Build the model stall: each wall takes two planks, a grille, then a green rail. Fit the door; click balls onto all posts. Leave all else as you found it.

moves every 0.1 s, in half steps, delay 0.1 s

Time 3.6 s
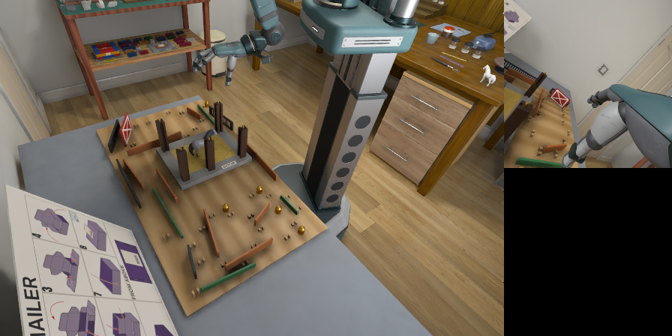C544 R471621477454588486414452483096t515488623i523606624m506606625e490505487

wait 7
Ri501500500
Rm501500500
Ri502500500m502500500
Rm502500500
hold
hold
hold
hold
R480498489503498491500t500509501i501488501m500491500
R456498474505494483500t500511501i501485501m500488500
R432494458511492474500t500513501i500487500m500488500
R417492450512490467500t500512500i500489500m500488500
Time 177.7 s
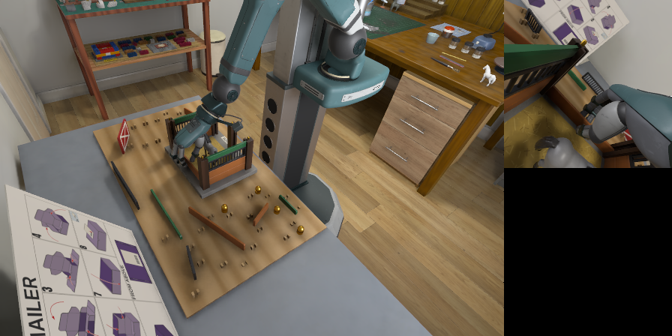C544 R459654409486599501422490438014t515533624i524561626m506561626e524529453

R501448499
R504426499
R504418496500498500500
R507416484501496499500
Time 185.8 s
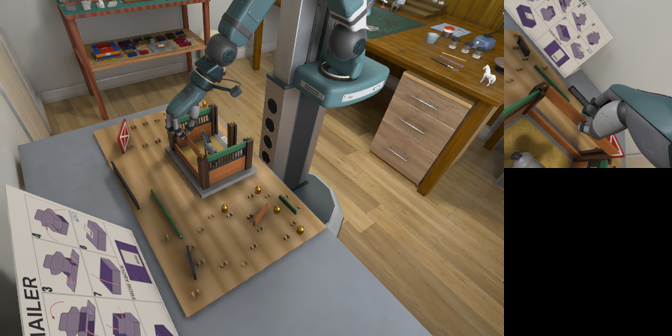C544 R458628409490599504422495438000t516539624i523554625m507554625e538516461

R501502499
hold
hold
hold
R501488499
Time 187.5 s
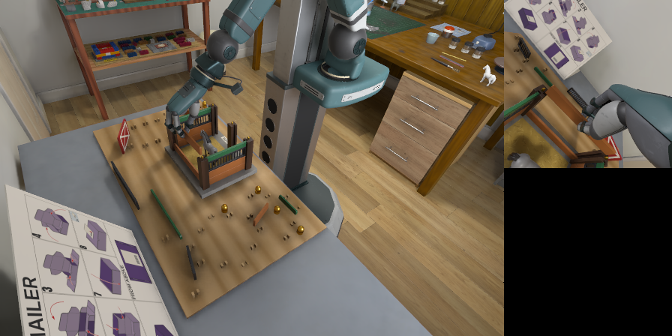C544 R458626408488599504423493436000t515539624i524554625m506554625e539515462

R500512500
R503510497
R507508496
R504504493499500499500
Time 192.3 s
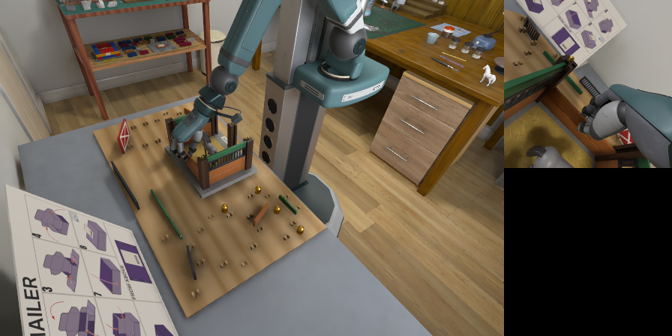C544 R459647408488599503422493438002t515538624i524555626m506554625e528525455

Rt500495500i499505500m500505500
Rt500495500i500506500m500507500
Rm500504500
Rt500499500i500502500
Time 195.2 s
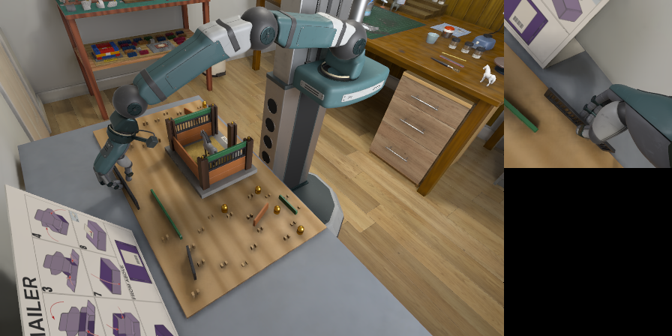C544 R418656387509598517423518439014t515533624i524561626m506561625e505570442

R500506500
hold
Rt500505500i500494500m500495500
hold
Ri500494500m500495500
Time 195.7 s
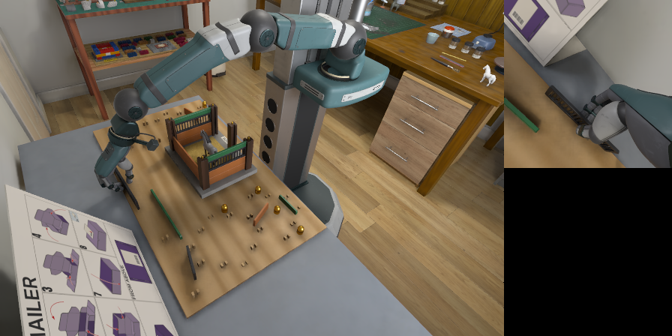C544 R418658387509598517423518439009t515534624i524559626m506559626e504571442

Rt500504500i500494500m500495500
Rt500499500i500494500m500495500
Rt500501499i500498499m500499499
Rt501507498i499497498m500498498
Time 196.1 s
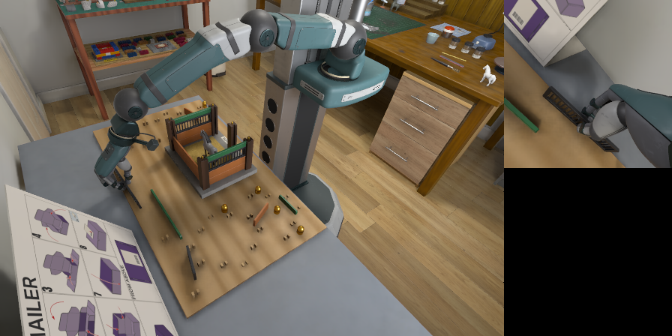C544 R418657387509598517423518439004t515535625i524553627m507554626e504571442

Rt501514495i498496497m499496497
Rt502517494i499497497m499494497
Ri499496497
Ri498492497m500492497
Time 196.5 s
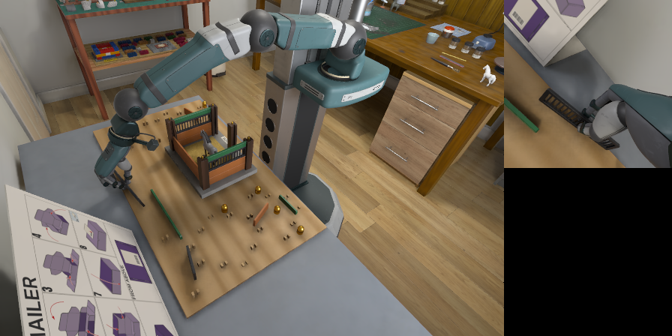C544 R418657387509598517423518439001t515538624i524554626m506555625e504571442

Rt502513496
hold
hold
hold
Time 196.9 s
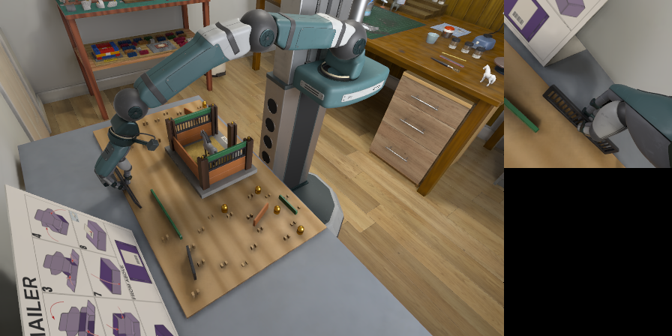C544 R418657387509598517423518439001t516538624i523554626m507554625e504571442

R500476500t502519493i498489496m499491496
R504452501t502520492i498489495m499491495
R520432511497502503500
R541426521494502506500t502520492m498490494
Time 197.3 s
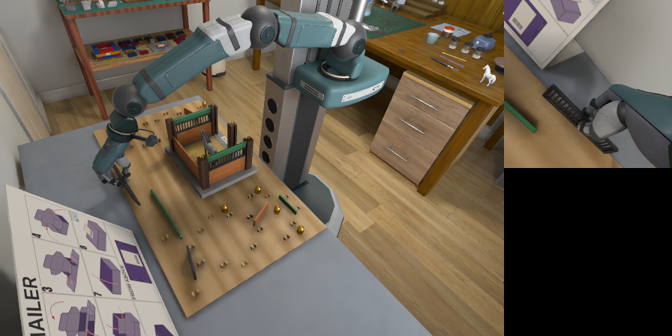C544 R418651388509598516423517439000t516538624i524553626m507554625e506563443

R563424533493502510500
R580428542493500510500
R588432547492502511500
R591434547490502510500
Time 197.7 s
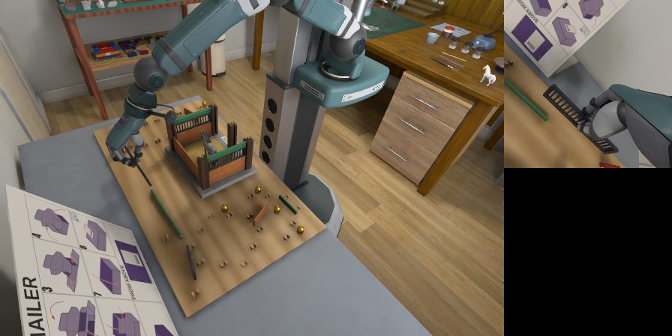C544 R431636394502599511421508439000t516538624i524553626m506554625e519535451

R590436546490502510500
R587436546492502509500
R584440546492502509500
R577452542492500509500
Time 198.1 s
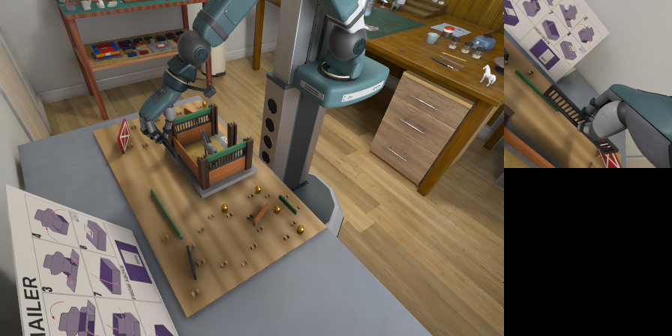C544 R447624402494600504420498440000t516538624i524553626m506554625e532520458

R553488526494500506500
R524522512
R506526503
R501512501
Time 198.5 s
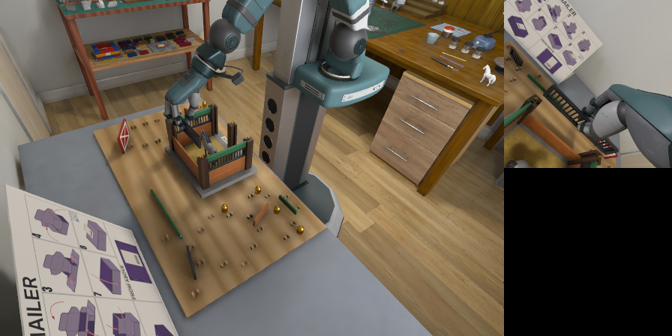C544 R459621408489599500420491441000t516538624i524553626m506554625e542513464

hold
hold
R497510497501500499500
R496520499503500497500
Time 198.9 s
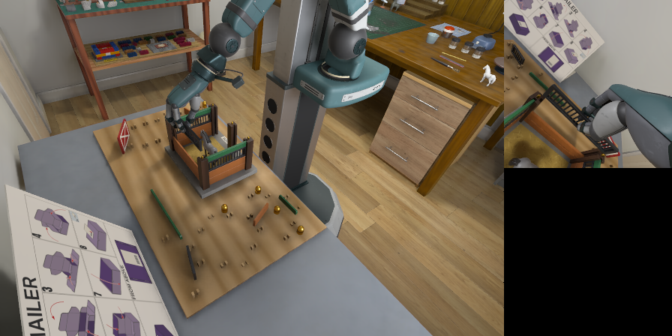C544 R459622408489599500420492441000t516538624i524553626m506554625e542513464

R499520499
R500514500
R500508500
R499508501
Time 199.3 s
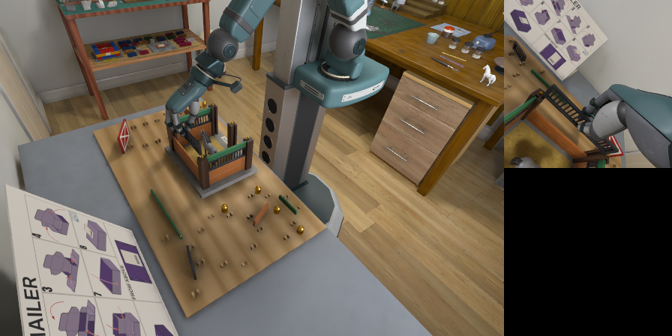C544 R459625408491600501420493440000t516538624i524553626m506554625e540515462

R499508504
R499506507
R497502503
R494504500
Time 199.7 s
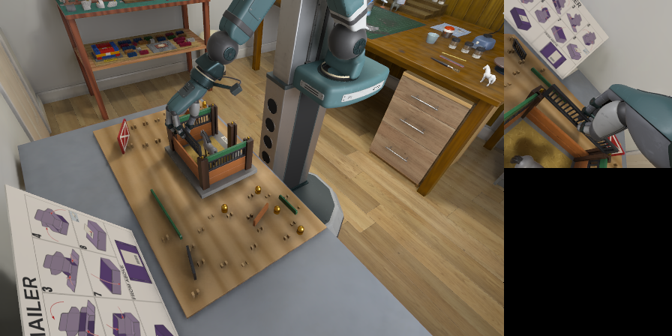C544 R459627409491600501420493441000t516538624i524553626m506554625e539516462

R497506500
R501506499
R501504499t500520492m500491496
R500502500
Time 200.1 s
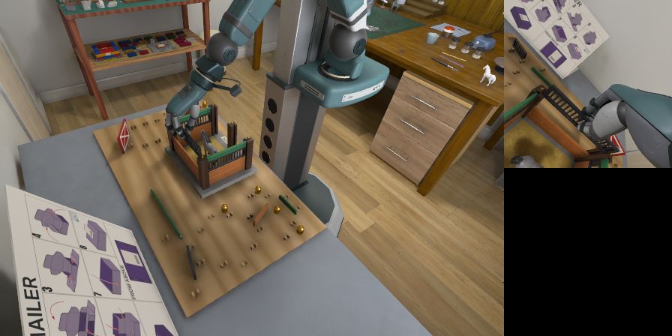C544 R458628408491600502420493440000t516538624i524553626m506554625e538516461

hold
hold
R500512500
R501524499
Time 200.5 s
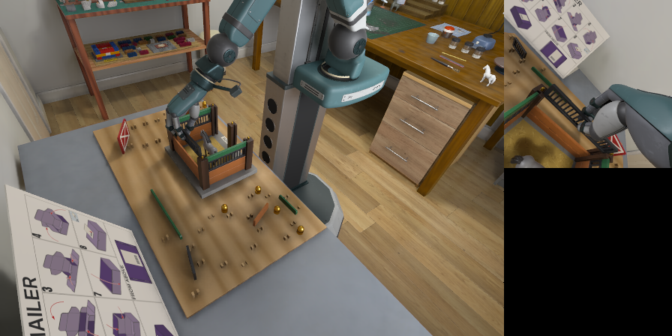C544 R458628409491600501420493441000t515538624i524553626m508554625e538516461

R501536499
R501540499
R501538499
R500532500
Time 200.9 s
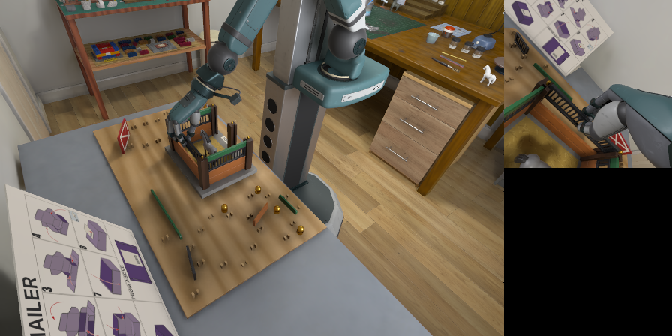C544 R459635408491600501420493441000t515538624i524553626m508554625e534519459

R500522500
R500512500t501515495i498491497m498493497
Rt500505498i499497499m499498499
Rt500499500i500501500m500501500
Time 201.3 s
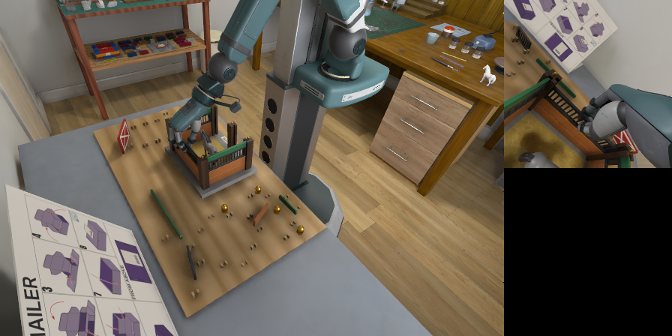C544 R458639408491600501420493441001t516538624i525554626m507554626e532521458

Rt500497500i500503500m501503500
Rt500495500i500505500m501505500
Rt500494500i500508500m500508500
Rt500497500i499505500m499505500
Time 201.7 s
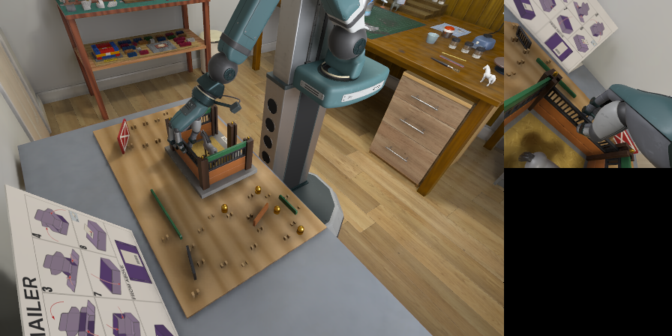C544 R458639408491600501420493441007t516535624i525556626m507557626e532521458

hold
Rt500501500m499500500
hold
hold
R501478499
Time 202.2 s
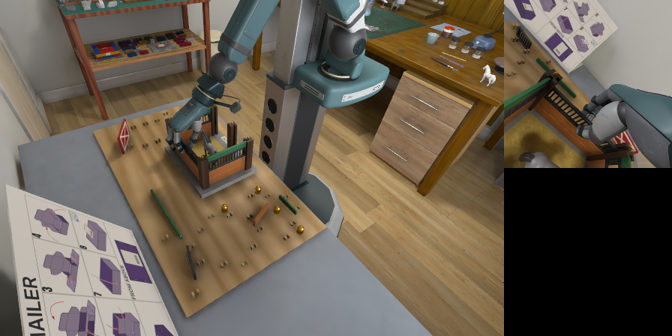C544 R458639408491600501420493441014t515532624i524561626m506562626e532521458

R501454496
R497436480500496500500
R493440462500494500500t500499500
R487468431501488501500
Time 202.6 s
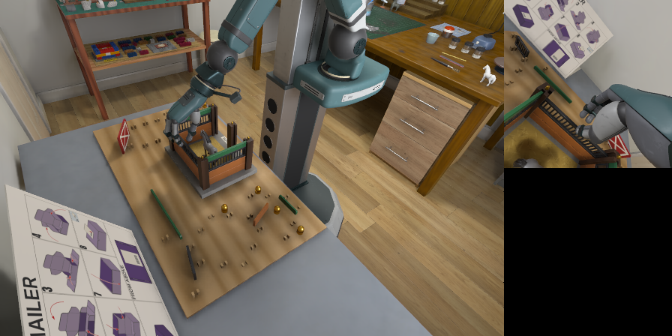C544 R458630406490600501421493439014t515532624i524561626m506562626e536518459

R482500404501484501500
R481524391500484503500
R481534388500484503500
R482542393500486503500
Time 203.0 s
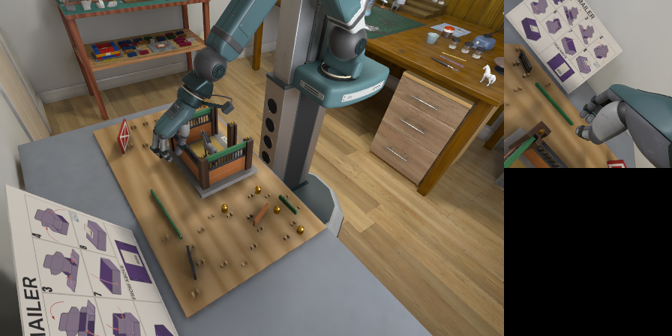C544 R454630387489599501428493431015t515531624i524561626m506562626e533523452

R483550400500488503500
R489562422499490501500
R495570451499494501500
R498566476
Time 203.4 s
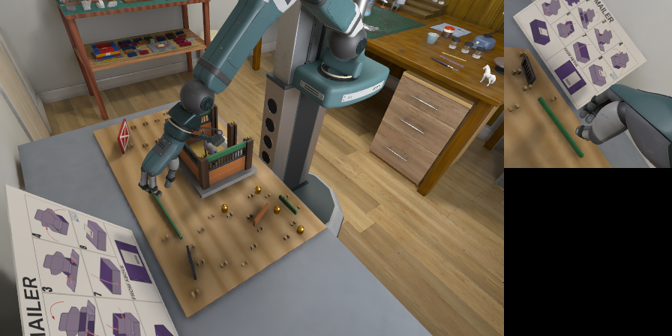C544 R450643368489599501434493425015t515531624i524561626m506562626e525539438

R500554492
R500530497499500501500
hold
hold
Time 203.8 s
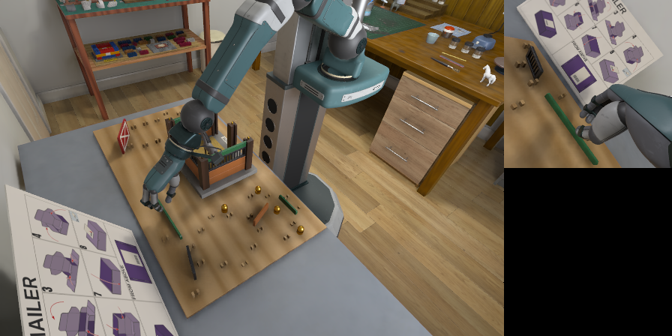C544 R450651367488599500434492425015t515531624i524561626m506562626e523544436

R501500501
R501502501
R500516500
R500530500499500501500
R500534500
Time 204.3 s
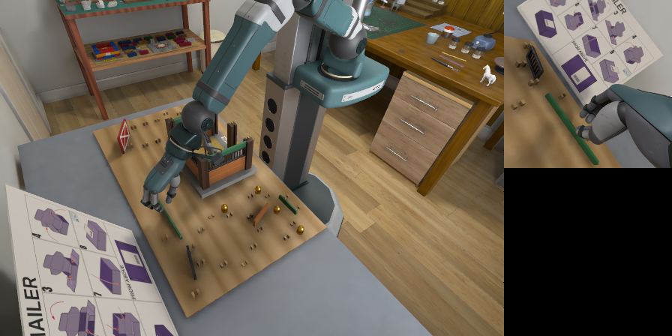C544 R450653367488599500434492425015t515531624i524561626m506562626e522545435

R501530501
R499526501
R499524501
R500514500
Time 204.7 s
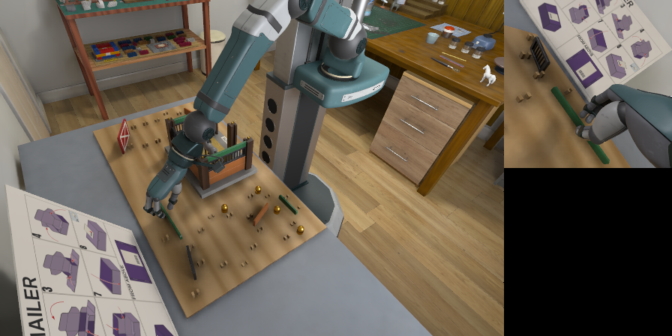C544 R450658367487599500434491425015t515531624i524561626m506562626e521548434

hold
R500502500t500505500i500494500m500494500
hold
R500502500i500493499
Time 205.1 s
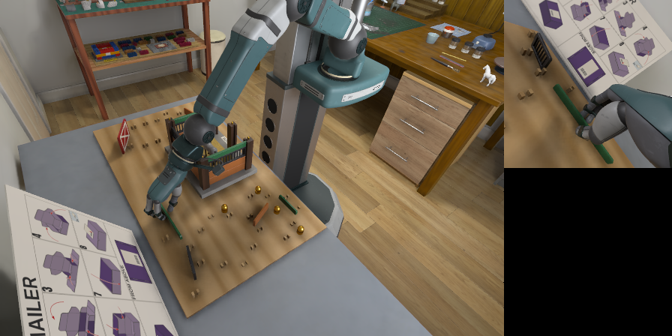C544 R450660367487599500434491425014t515532624i524561626m506561626e520549434

Rt500505500i500493499m500494499
Rm500494500
Rt500501500i500499500m500499500
Rt501506498i499498499m500499499
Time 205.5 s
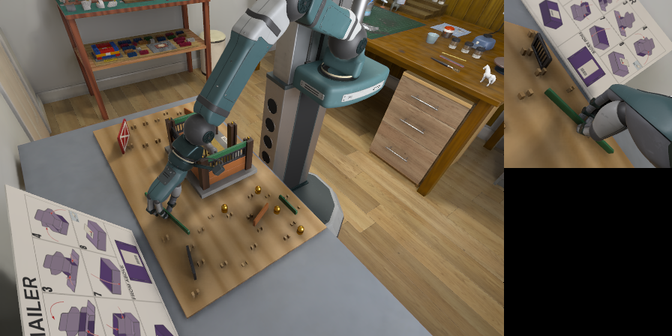C544 R450660367487599500434491425003t515535625i524553626m506553626e520549434

Rt501512496i498496498m500497497
Rt502515494i498494497m499494496
hold
Rt502514495i499492497m499493497
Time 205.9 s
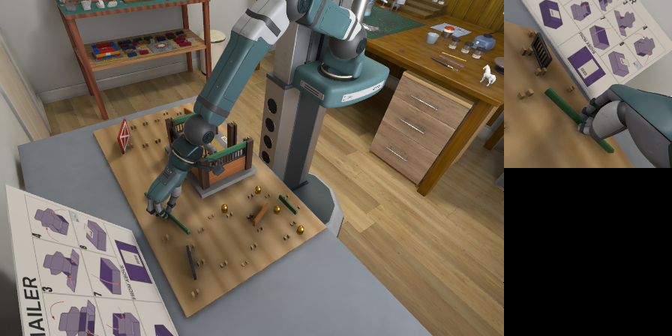C544 R450660367487599500434491425001t515538624i523553625m506554625e520549434

hold
hold
R501472501t502518493i497490496m500491495
R501444507t502520493m500490495
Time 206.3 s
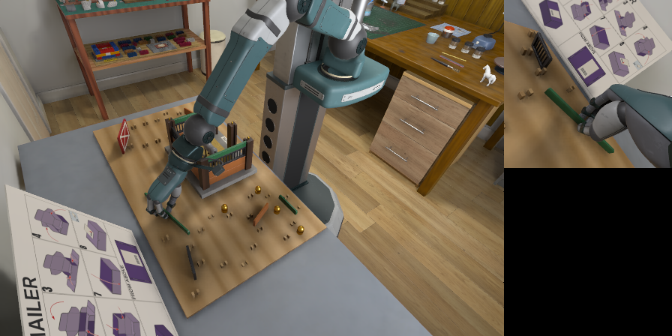C544 R450660367488599500434491425001t515537624i524553625m506553625e521548434

R505422530500502500500
R510418558501506499500
R515416582500510497500
R518416596500512497500
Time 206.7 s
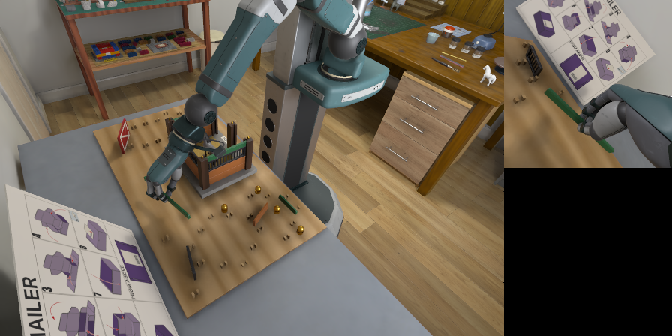C544 R451646373487599500433491426000t515538624i523553625m508553625e524538440

R519418603500514497500
R518420604500514497500
R518424602500514497500
R515434596501514496500
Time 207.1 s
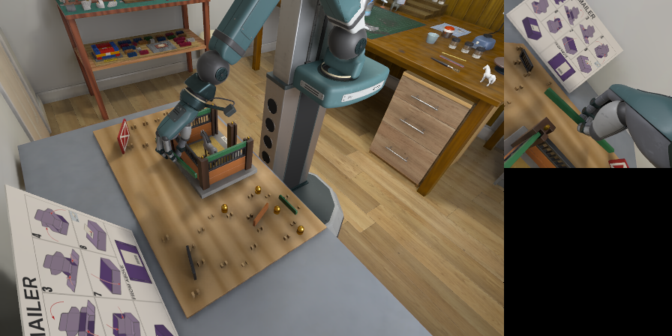C544 R456627395489599500425492434000t515538624i523553625m508553625e537518458

R512472571503510497500
R505512541501506499500
R499522518
hold
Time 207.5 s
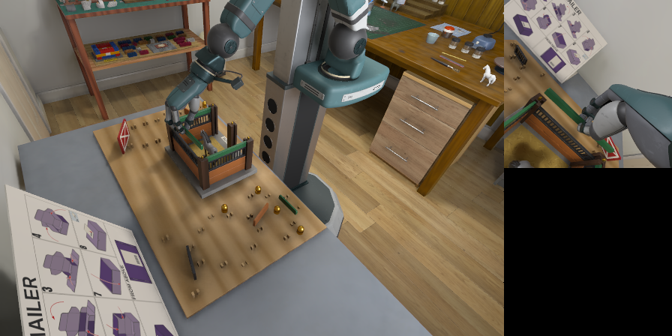C544 R459623407490599501421493439000t515538624i523553625m508553625e541514463

hold
Rt503520492m497490495
R499502499
R499510501499504496500
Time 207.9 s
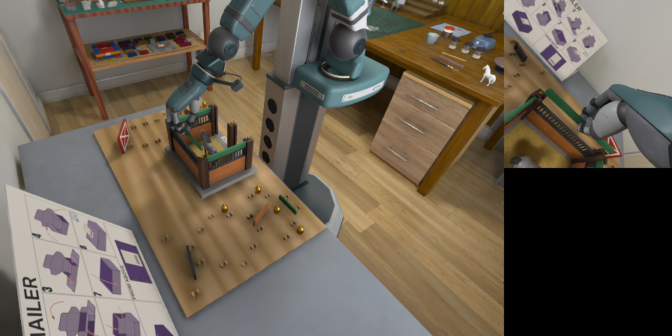C544 R459624408490599502421493439000t515538624i523553625m506553625e540515462

R499518501497508494500
R499518501
R500514500
R499508499
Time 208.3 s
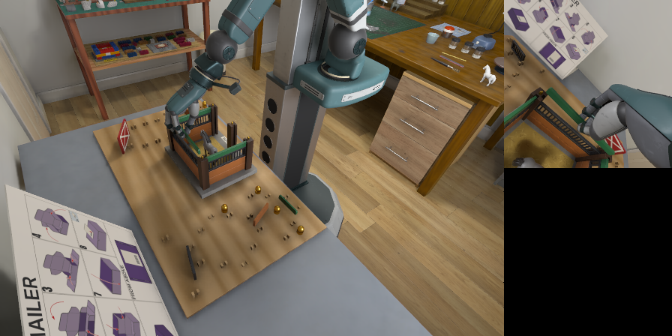C544 R458627408493600501419495442000t515538624i523553625m505553625e538516461

R497504497
R500502500
R506504506
R504506507
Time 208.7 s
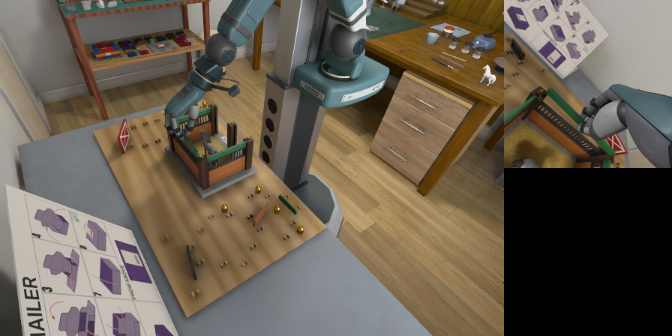C544 R458628408493600501419494442000t515538624i523553625m505553625e538516461

R497510506
R493512501
R493512499500500500500
R497516497t502520492m500492496
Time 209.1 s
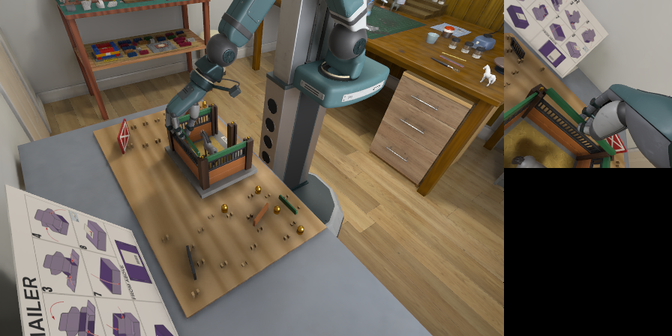C544 R458628409492600501419494442000t515538624i523553625m505553625e537516461

R501518499
R503518500
R503518500
hold
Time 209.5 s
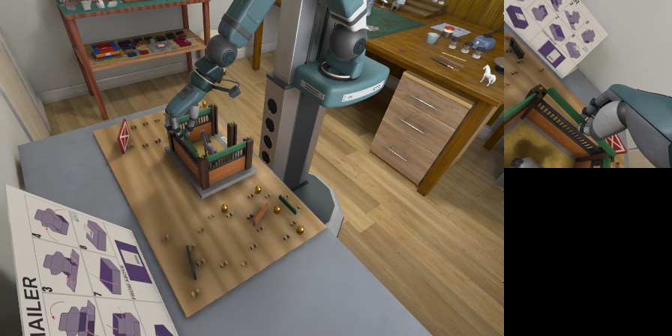C544 R458629409491600500419493442000t515538624i523553625m505553625e537517461

hold
R503502500
R501488499
R501476499
R500468500
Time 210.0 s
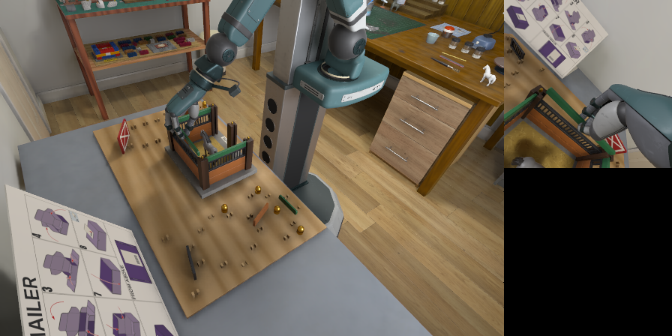C544 R458626408492600501419494442000t515538624i523553625m505553625e539516462

R500478500
hold
hold
hold
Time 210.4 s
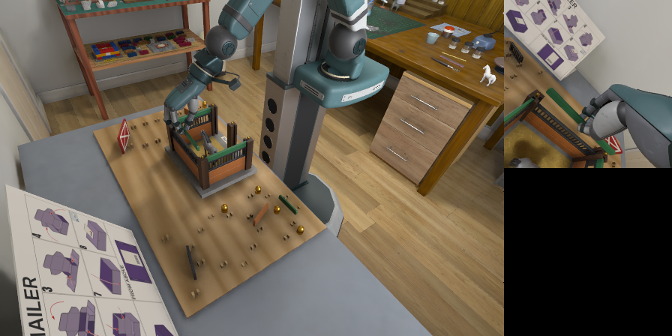C544 R458624408492600501419494442000t515538624i523553625m505553625e540515463

R503508500506494500500
R503516497510490498500
R501516499507492499500
R500514500
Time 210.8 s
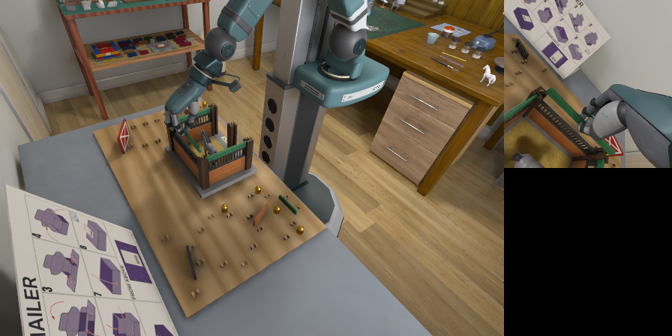C544 R458626408493600504421497439000t515538624i523553625m505553625e539515462

R501510501
R500510500
R499508499
R497504497
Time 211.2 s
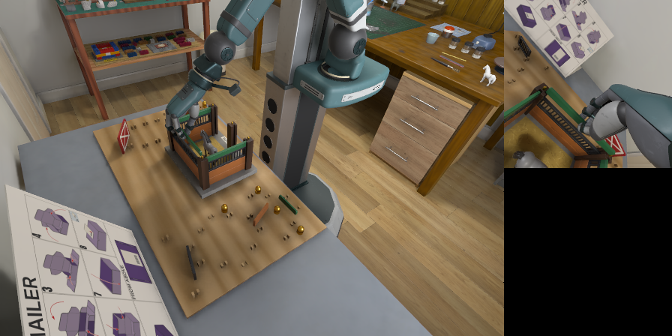C544 R458628408493600505421497438000t515538624i523553625m505553625e538516461

R501502501
R507502504t501519492i498488495
R507504501
R506506494
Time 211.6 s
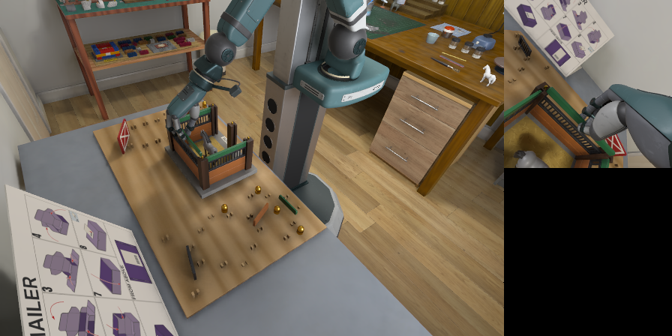C544 R459628409493600505421497438000t515538624i525553625m505553625e538516461

R500506492
R497506492
R499508496
R501508501
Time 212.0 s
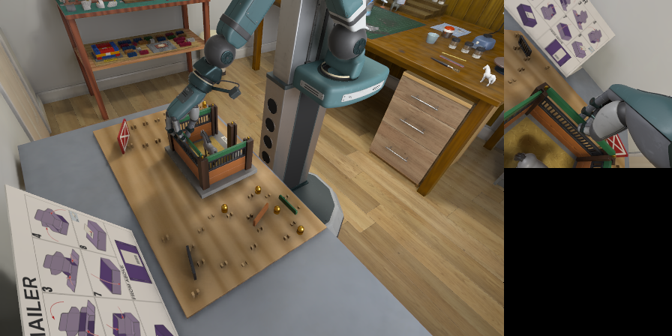C544 R459630408493600505421497438000t514537624i525552625m505553625e537517460

hold
hold
hold
R501506501
R501512501
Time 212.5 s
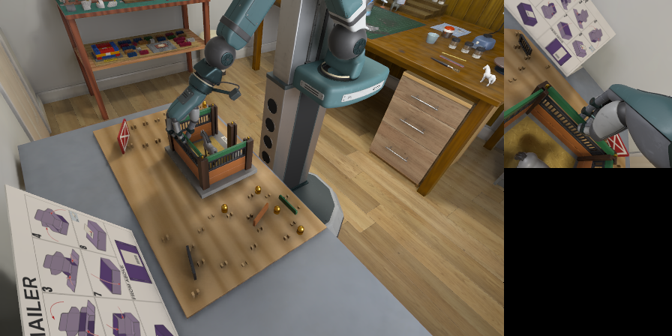C544 R459630408493600505421497438000t515537624i525553625m505553625e536517460

R501514501
R501510501t501515495i497492497m501494498
R501506501t500505498i499497499m500498499
Rt500499500i500501500m500501500
